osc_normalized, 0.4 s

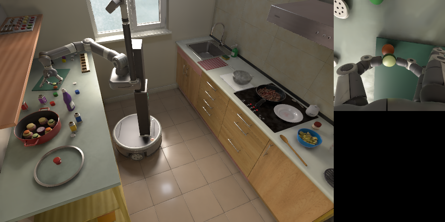R 720 23 36, 7 3 -100, 99 13 7, 32, tips 0 -29 158, 30 114 166, 0 27 160, -30 109 169. Base. Camera -294 1589 1122, -3 -73 -68, -100 4 0

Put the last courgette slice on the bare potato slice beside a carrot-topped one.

[-0.119, 0.536, 0.219, 0.039, -0.196, -0.014, 0.77, 0.000, 0.000, 0.000, 0.000, 0.000, 0.000, 0.000, 0.000, 0.000, 0.000, 0.000, 0.000, 0.000, 0.000, 0.000]
